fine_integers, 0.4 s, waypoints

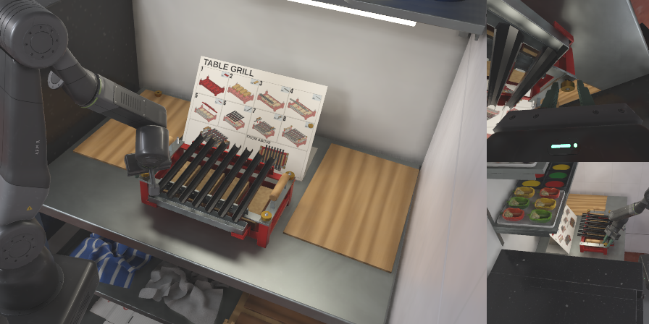R 408 -182 115, 50 29 -82, -50 86 0, 36. Base. Camera -566 -554 982, 78 8 -62, 15 -99 6
40790,-18207,11515,-6603,24496,2109,3606,0,0,0

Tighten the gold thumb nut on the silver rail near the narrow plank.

41031,-18055,11503,-7308,27376,1228,3606,2,-7,0
